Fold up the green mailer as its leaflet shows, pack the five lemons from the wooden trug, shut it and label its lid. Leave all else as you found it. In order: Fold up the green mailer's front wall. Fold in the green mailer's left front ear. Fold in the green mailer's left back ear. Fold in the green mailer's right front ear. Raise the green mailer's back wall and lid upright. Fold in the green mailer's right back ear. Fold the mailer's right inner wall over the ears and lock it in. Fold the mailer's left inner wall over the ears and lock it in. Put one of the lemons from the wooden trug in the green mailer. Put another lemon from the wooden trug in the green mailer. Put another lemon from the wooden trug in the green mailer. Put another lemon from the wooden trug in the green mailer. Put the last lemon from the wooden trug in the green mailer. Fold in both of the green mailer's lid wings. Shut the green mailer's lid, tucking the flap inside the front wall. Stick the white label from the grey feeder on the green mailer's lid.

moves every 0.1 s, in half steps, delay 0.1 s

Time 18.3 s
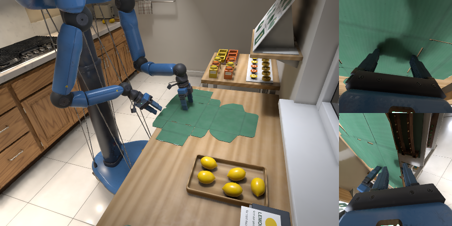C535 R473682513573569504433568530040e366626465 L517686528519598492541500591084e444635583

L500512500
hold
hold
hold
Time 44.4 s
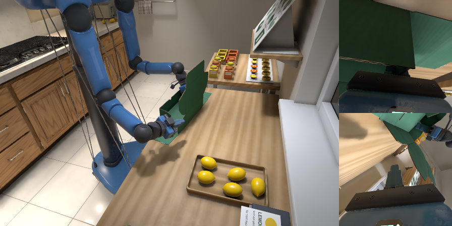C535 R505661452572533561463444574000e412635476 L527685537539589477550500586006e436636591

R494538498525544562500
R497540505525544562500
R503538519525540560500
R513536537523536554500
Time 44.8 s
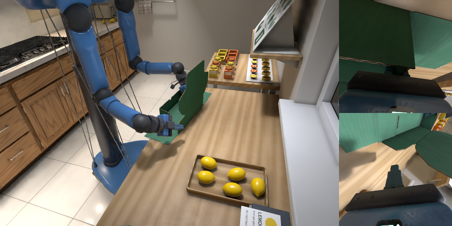C535 R504669453568557547519425564000e408636482 L527685537540589477550500586006e436636591

R523530554512522532500
R526524565501508511500
R498514555493502502500
R465506538486502505500
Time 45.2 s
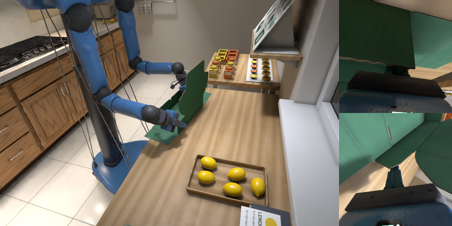C535 R507674465563565541536428559000e404636487 L527685537540589477550500587006e435636591

R453506535481504508500 L500514500
R460506535477504510500
R469506539469502515500
R478506544464502517500
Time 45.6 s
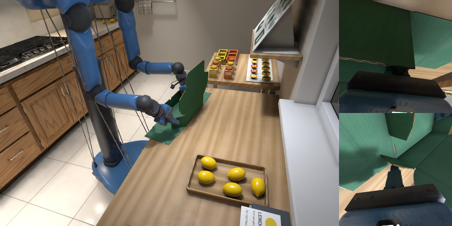C535 R498675472560575529542440568000e395636493 L527685537540589477550500586006e436636591

R494504548462502519500
R508502548460502516500
R519500546461502515500
R526500542460502512500
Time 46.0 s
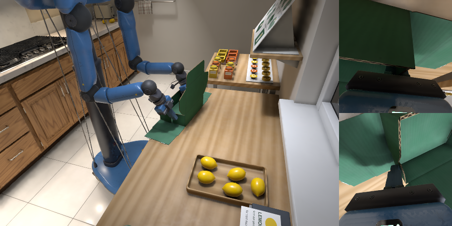C535 R497676483549587503550469581000e390635492 L527685537540589477550500586006e436636591

R536500536459502508500
R544500530460502502500
R551500518472502497500
R553500504483500493500
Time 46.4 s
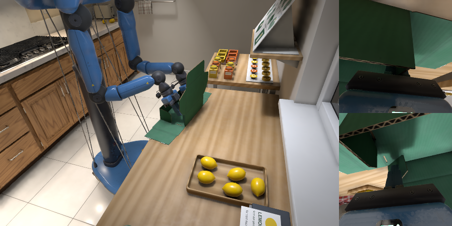C535 R507676490546585473553498585000e403636490 L527685537540589477550500586006e435636591

R536500497
hold
R502500499500500500500
hold
hold
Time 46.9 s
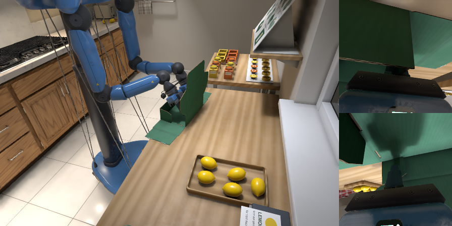C535 R511675490547583470553500585000e406636491 L527685537540589477550500587006e435636591

hold
hold
R504502499
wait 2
R502446499502500499500
R501392496505498497500
